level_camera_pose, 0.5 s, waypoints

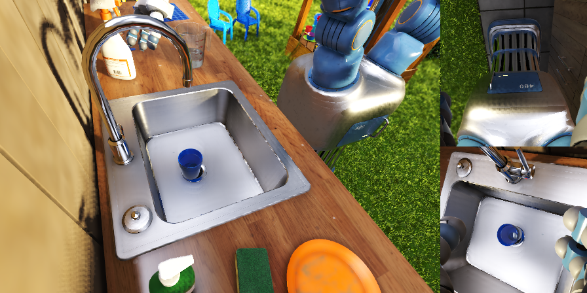R -162 262 550, -24 78 -58, -56 38 74, 79, tips 0 -52 116, 16 50 118, -15 50 118. L 653 249 392, 0 100 0, -92 0 -38, 115, tips 0 72 116, 15 -71 117, -15 -71 117. Camera 687, 6 76 64, 100 -8 0
R459566387476578442444538574079t500500500i500500500m500500500 L663562348500600500408500462115t500500500i500500500m500500500

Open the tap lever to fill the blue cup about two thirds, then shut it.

done
